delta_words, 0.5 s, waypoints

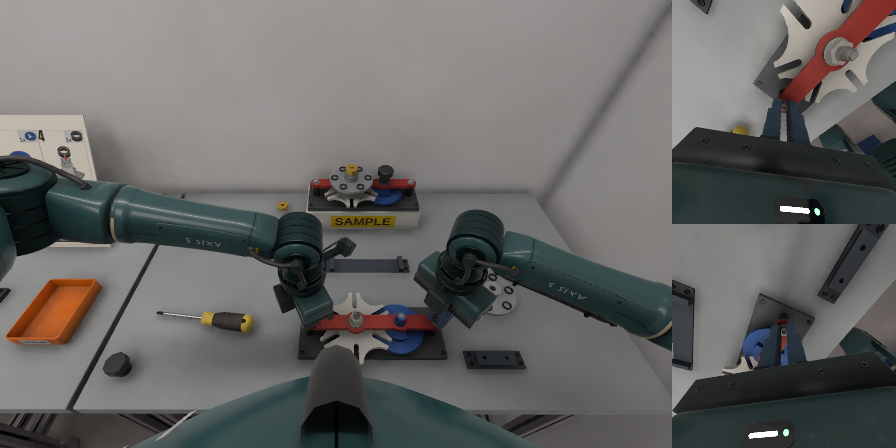R 182 507 261, 0 100 -1, 61 -1 -79, 10. L -49 505 261, 0 100 1, 45 1 -89, 9. Base. Head 0 46. Camera 571, 0 72 70, 100 0 0

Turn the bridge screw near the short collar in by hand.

R left 1 down 2 cw 43 close 10 L down 2 cw 62 tipleft 1 close 9 B500500500 E505495
